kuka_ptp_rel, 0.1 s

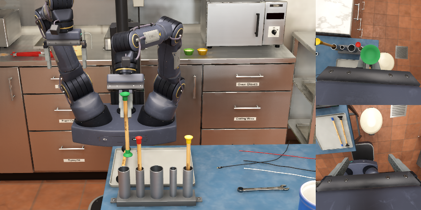R joints -28 18 0 59 -19 112 23, 418 -155 376, 0 0 -100, 0 -100 0, 110. L joints -29 39 -3 54 -30 69 28, 639 60 290, 51 1 -86, 0 -100 0, 11. Torso joints 472. Base. Camera 1844 174 847, -92 -1 -40, -1 100 -1

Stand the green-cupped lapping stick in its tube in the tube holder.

R: PTP_REL {A1 -0.04, A2 -0.12, A3 0.01, A4 0.12, A5 -0.01, A6 -0.01, A7 0.05}
L: PTP_REL {A1 0.31, A2 1.74, A3 0.04, A4 -2.04, A5 0.14, A6 0.13, A7 -0.35}
L: GRIP(0.0)
